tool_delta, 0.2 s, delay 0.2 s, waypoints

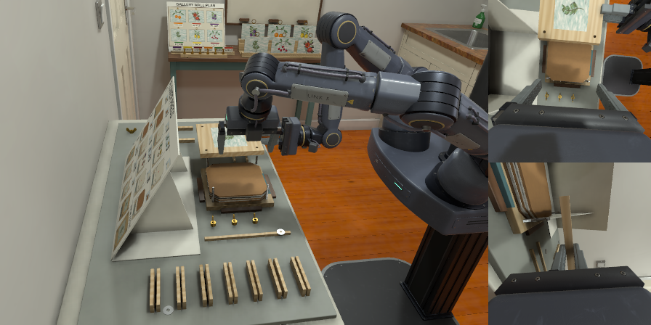R 81 553 1026, -98 1 -17, -1 -100 0, 15. L 35 460 800, -6 93 37, 98 0 17, 110. Base. Camera 656, 4 53 85, 100 -7 0

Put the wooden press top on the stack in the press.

R573496494498501500486 L501500500 B499500500
